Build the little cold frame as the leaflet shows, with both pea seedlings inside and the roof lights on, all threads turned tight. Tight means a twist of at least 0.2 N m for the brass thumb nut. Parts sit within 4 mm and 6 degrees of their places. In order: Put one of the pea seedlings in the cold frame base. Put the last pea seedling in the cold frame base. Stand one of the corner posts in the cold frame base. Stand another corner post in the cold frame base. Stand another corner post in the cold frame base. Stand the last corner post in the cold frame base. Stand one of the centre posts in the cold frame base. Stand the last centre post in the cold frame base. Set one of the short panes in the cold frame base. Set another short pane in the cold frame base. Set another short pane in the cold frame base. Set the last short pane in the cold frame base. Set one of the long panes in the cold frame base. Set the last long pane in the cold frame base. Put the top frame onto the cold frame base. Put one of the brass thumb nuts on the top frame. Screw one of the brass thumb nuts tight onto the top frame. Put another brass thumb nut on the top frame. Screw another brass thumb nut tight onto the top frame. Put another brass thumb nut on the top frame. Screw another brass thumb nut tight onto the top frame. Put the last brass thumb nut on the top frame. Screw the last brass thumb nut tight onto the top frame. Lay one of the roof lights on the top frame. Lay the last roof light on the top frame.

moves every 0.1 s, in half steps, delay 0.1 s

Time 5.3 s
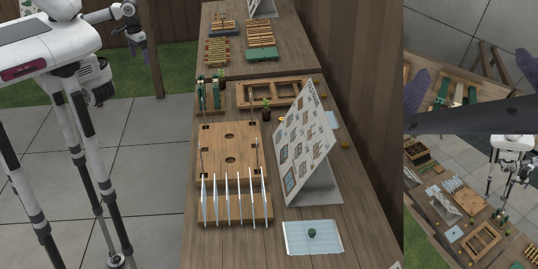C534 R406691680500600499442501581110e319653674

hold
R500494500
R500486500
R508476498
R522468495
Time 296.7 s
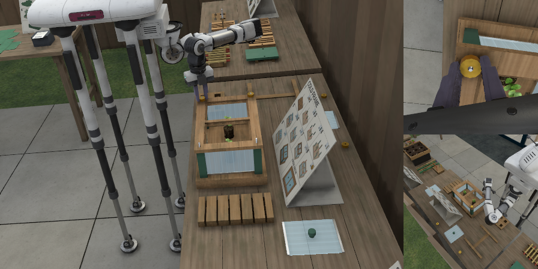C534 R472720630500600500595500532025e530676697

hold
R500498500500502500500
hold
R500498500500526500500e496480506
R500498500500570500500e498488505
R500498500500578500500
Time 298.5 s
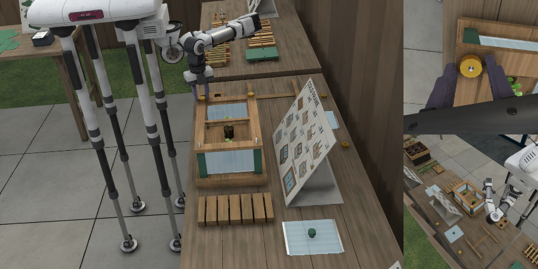C534 R472720630500600500595500532037e529671699

hold
hold
R500500500500506500463
R500500500500514500500
R500500500500534500500
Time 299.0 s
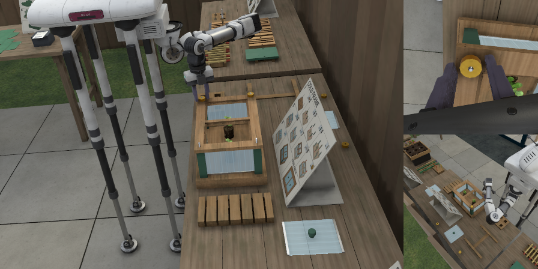C534 R472720630500600500596500527037e529672699

R500500500500554500500
R500500500500562500500
R500500500500558500500
R500500500500538500500
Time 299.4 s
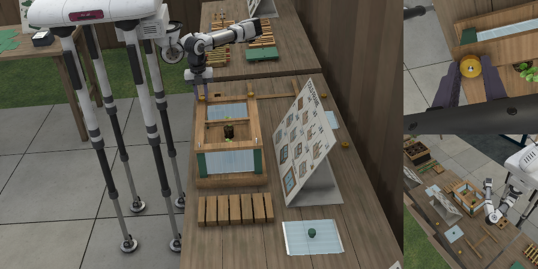C534 R472720630500600500599500487026e530677697

hold
hold
hold
R500500500502546499500
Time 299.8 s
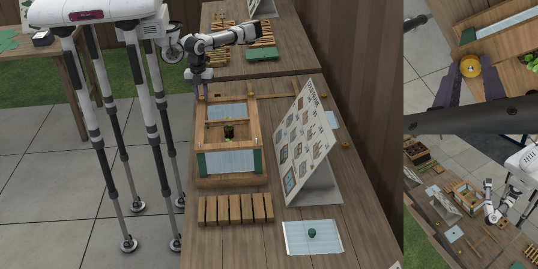C534 R472720630500600500598500480026e530678697

R500500500501584497500
R500500500500564500500
R500500500500526500500
hold
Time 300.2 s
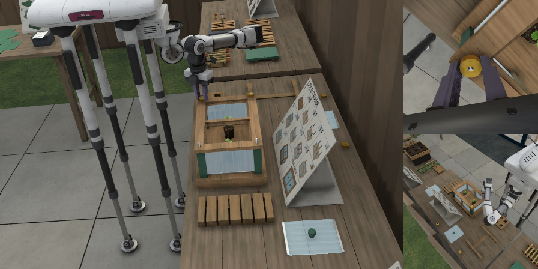C534 R472720630500600500582500443026e531683695

hold
R500500500500502500520
hold
hold
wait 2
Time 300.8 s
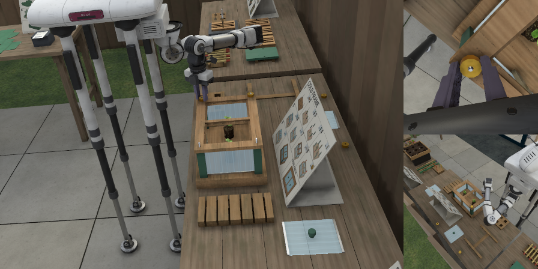C534 R472720630500600500582500442035e531683695

hold
hold
hold
R500490500
R503480501500498500500
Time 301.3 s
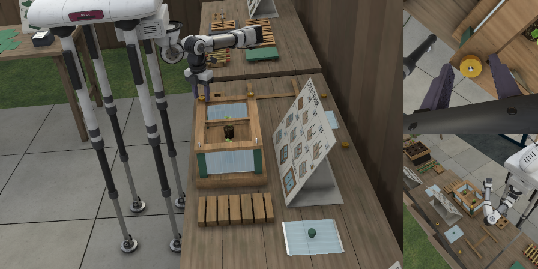C534 R472719630500600500582500442046e531683695

R511470504500492500500
R521464507500486500500
R541462516500476500500
R558464523500464500500e484462577
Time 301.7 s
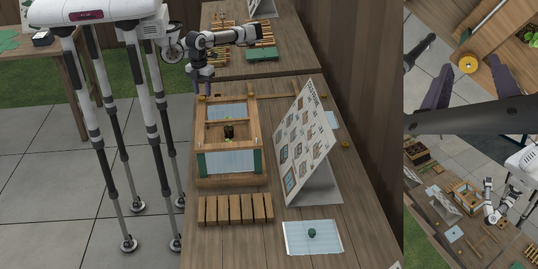C534 R475713631500600500586500448046e530679700

R577464529500454500500e473448600
R588464535500446500500e468462598
R596470538500440500500e465476593
R602480539500438500500e455462591
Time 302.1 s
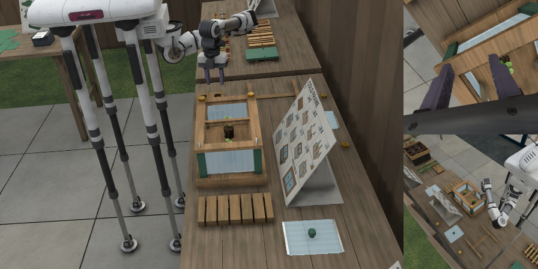C534 R492705638499600500598501482046e524671721

R605492542502436499500e455464580
R603504543499436498500e461488566
R602520541499438498500e470506552
R601530542500440500500
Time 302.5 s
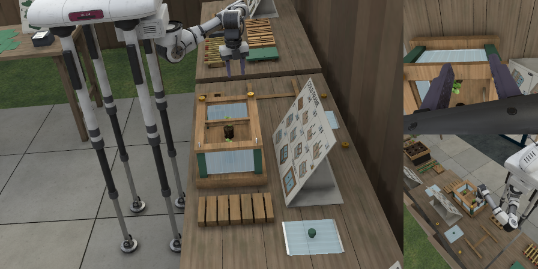C534 R514704647500600500596500529046e516668736

R596540542500442500500
R593548539499446498500
R593552539499452498500
R594550538499456498500
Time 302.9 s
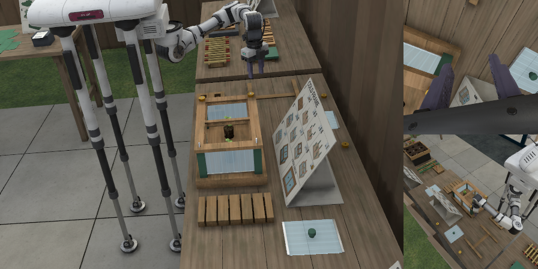C534 R535713656499600500576501565046e512672742

R596548538502460499500
R595548536502462499500
R595548536499464498500
R596546538499468498500
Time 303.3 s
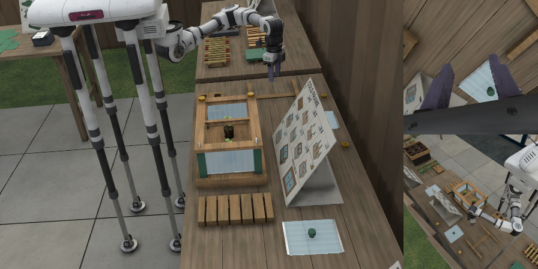C534 R558725666499600500550500587046e513677743

R598546537499470498500
R599546534499470498500
R597546535499472498500
R597544535501474497500
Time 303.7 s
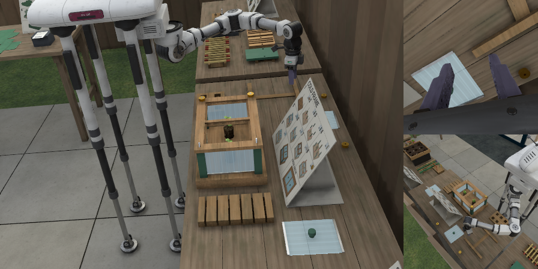C534 R576734673499600499531501595046e516681739

R599542534502476499500
R598544532500476500500
R593542530499478498500
R586538529499480498500
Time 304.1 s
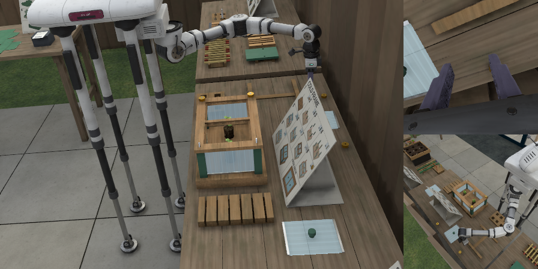C534 R597743681499600500513500599046e522685728

R569530522501486497500
R548526512501490497500
R526518503
R510512497
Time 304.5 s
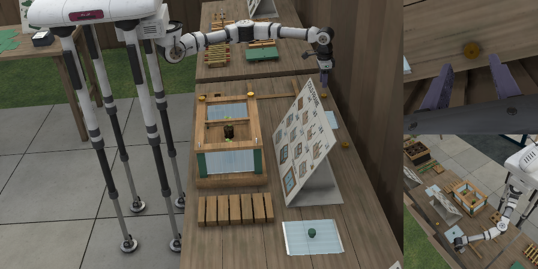C534 R609749686500600500502500600046e526688719

hold
R501502497500500500500
hold
hold
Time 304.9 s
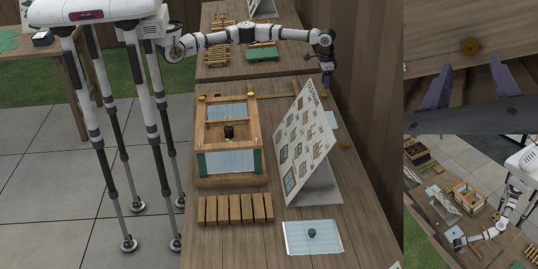C534 R610750686500600500502500600046e526688718

hold
hold
R497506499
R497516499
R496530500
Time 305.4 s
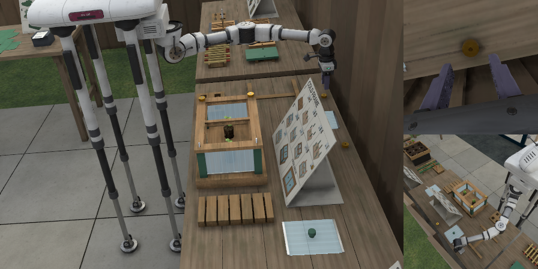C534 R610752686500600500502500600046e526689719

R496540500
R498546501
R500544500
R502538499
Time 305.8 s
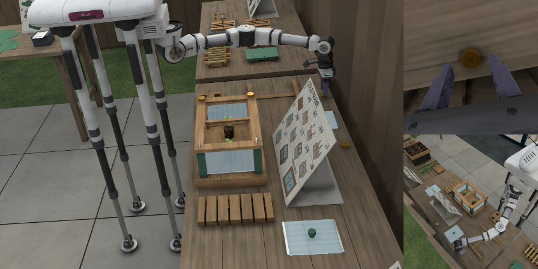C534 R609761686500600500502500600046e526693719

R500528500
R500516500
R500508500
hold
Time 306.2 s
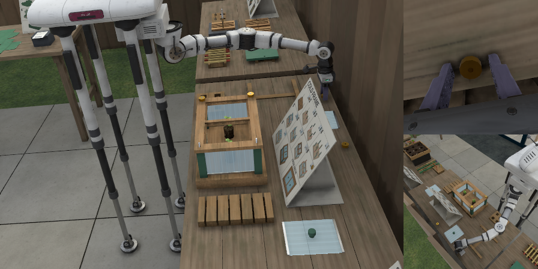C534 R609765686500600500502500600046e526695718

R500502500
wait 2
R500500500500500500460
R500500500500500500460
R500500500500500500460
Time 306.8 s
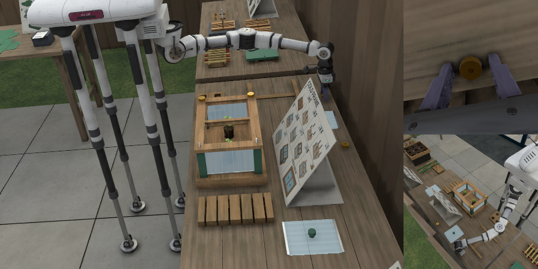C534 R609765686500600500502500600044e526695718

R500500500500500500463
hold
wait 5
R500490500
R499476498
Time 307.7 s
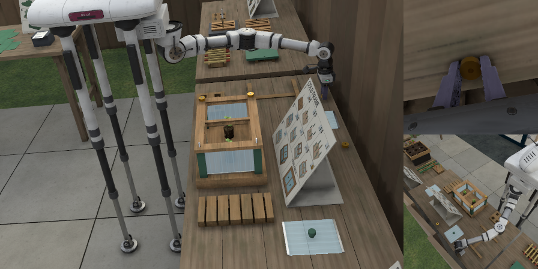C534 R609765686500600500502500600025e526695718

R496454497500498500500
R489436492500494500500
R476424478500482500500
R461424461498470501500
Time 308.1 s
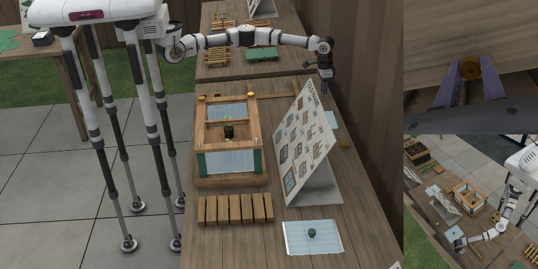C534 R608754684500600500499500600025e525689722

R444438445499458503500
R430458434499450503500e491486522
R424470426498444501500
R421472425498442501500
